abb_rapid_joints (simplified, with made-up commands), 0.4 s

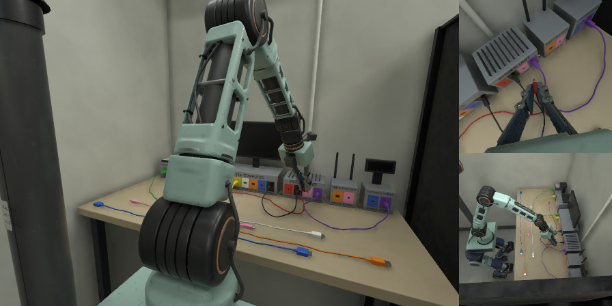R joints -2 21 -11 105 -11 25 25, 617 -113 94, 46 -21 -86, -40 -92 0, 11. Torso joints 263. Base. Camera -218 -155 363, 91 37 -19, 38 -92 2
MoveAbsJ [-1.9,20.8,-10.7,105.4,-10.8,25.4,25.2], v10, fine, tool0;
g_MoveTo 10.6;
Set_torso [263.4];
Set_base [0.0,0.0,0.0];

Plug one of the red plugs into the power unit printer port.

MoveAbsJ [10.4,22.7,5.4,105.6,-2.2,22.0,-0.5], v200, fine, tool0;
g_MoveTo 0.0;
Set_base [0.1,0.0,0.0];
